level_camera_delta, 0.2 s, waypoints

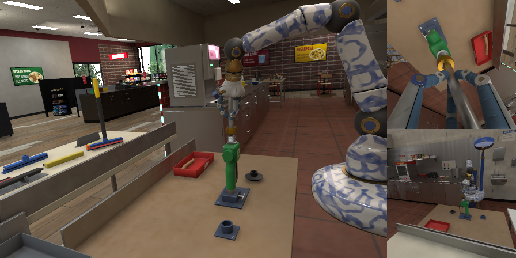R 131 179 924, -5 95 32, -19 -33 93, 15, tips 0 -14 146, 13 8 146, -15 9 146. Base. Camera 527, -2 24 97, 100 8 0

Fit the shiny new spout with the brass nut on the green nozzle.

R500509500499500500485t500519489i473486482m525487485 B500500500
